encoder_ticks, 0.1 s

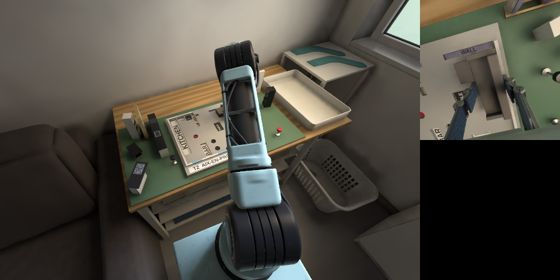R joints 15 64 -18 60 19 58 -36, 624 -259 66, 0 0 -100, 5 -100 0, 60. Torso joints 380. Base. Camera -10 108 730, 58 -22 -78, -36 -93 0
2219,2779,1846,2730,2264,2714,1635,60,380,0,0,2048

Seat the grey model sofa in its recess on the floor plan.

2218,2778,1846,2733,2264,2710,1636,74,379,0,0,2048
